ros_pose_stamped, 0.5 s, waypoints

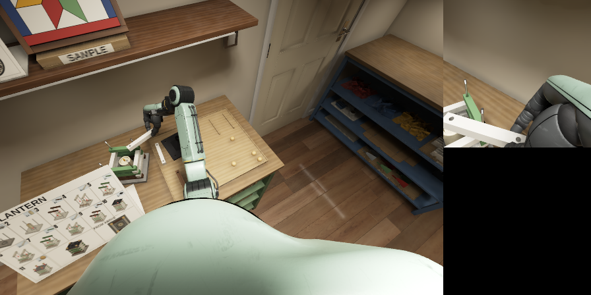R 678 103 206, -19 40 -90, 91 42 0, 4, tips 19 40 148, 21 71 150, 8 54 76, -14 52 68. Base. Camera 97 -23 840, 52 -18 -83, -33 -95 0
pose: {position: {x: 0.6783, y: 0.1031, z: 0.2060}, orientation: {x: -0.523, y: -0.821, z: -0.121, w: 0.193}}
gripper: {position: 0.0038}
thumb: {thumb_x: 0.0195, thumb_y: 0.0399, thumb_z: 0.1484}
index: {index_x: 0.0212, index_y: 0.0712, index_z: 0.1502}
middle: {middle_x: 0.0084, middle_y: 0.0545, middle_z: 0.0760}
ring: {ring_x: -0.0135, ring_y: 0.0516, ring_z: 0.0676}
base: {forward: 0.0000, left: 0.0000, turn_left: 0.000}

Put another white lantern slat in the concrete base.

pose: {position: {x: 0.6808, y: 0.1685, z: 0.2221}, orientation: {x: -0.258, y: -0.938, z: -0.060, w: 0.225}}
gripper: {position: 0.0000}
thumb: {thumb_x: 0.0214, thumb_y: 0.0554, thumb_z: 0.1433}
index: {index_x: 0.0241, index_y: 0.0547, index_z: 0.1446}
middle: {middle_x: 0.0084, middle_y: 0.0540, middle_z: 0.0762}
ring: {ring_x: -0.0135, ring_y: 0.0507, ring_z: 0.0680}
